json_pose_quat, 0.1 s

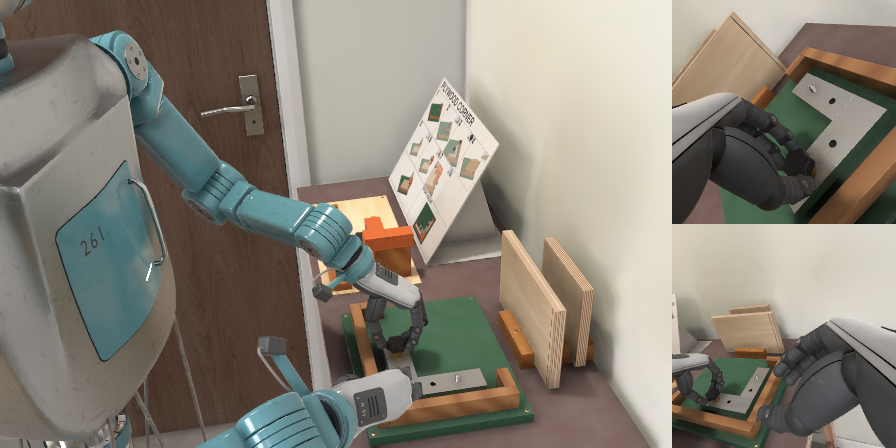R 456 -73 208, -23 78 -57, 96 29 0, 34, tips 15 22 125, 21 71 125, 4 71 125. L 458 196 59, 0 1 -100, -99 -12 0, 25, tips 21 -23 125, 26 -66 126, 4 -59 124. Base. Camera 573 -736 816, -18 85 -50, 98 17 -8
{"right": {"position": [0.456, -0.073, 0.208], "rotation": [0.370, -0.530, -0.712, -0.276], "gripper": 0.034, "thumb": [0.015, 0.022, 0.125], "index": [0.021, 0.071, 0.125], "middle": [0.004, 0.071, 0.125]}, "left": {"position": [0.458, 0.196, 0.059], "rotation": [0.002, -0.747, 0.665, 0.005], "gripper": 0.025, "thumb": [0.021, -0.023, 0.125], "index": [0.026, -0.066, 0.126], "middle": [0.004, -0.059, 0.124]}, "base": [0.000, 0.000, 0.000]}

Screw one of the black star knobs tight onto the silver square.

{"right": {"position": [0.455, -0.074, 0.208], "thumb": [0.015, 0.022, 0.124], "middle": [0.004, 0.071, 0.126]}, "left": {"position": [0.458, 0.194, 0.061], "rotation": [0.001, -0.746, 0.666, 0.004], "gripper": 0.027, "thumb": [0.021, -0.022, 0.124], "index": [0.027, -0.067, 0.125], "middle": [0.004, -0.061, 0.123]}}
